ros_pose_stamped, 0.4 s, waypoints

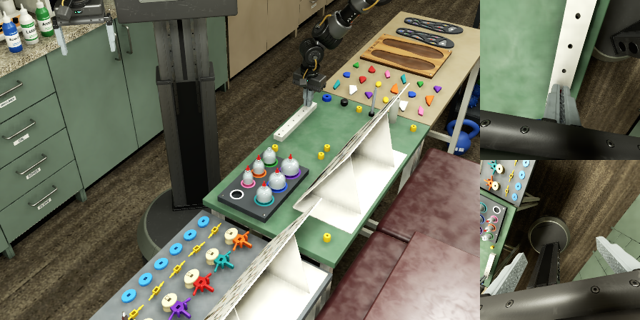R 364 -230 492, 0 0 -100, 0 -100 0, 110. L 31 436 40, 0 0 -100, -67 -74 0, 4. Base. Camera 1623 23 1125, -77 8 -64, 12 99 -2
right_pose: {position: {x: 0.3643, y: -0.2297, z: 0.4918}, orientation: {x: -1.000, y: 0.000, z: 0.000, w: 0.000}}
right_gripper: {position: 0.1100}
left_pose: {position: {x: 0.0313, y: 0.4358, z: 0.0399}, orientation: {x: 0.934, y: -0.358, z: -0.002, w: 0.001}}
left_gripper: {position: 0.0036}
base: {forward: 0.0000, left: 0.0000, turn_left: 0.000}

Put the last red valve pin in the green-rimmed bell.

right_pose: {position: {x: 0.3643, y: -0.2300, z: 0.4918}, orientation: {x: -1.000, y: 0.000, z: 0.000, w: 0.000}}
left_pose: {position: {x: 0.1491, y: 0.3581, z: 0.0922}, orientation: {x: 0.934, y: -0.358, z: -0.002, w: 0.001}}
left_gripper: {position: 0.0000}
base: {forward: 0.0000, left: 0.0001, turn_left: 0.000}
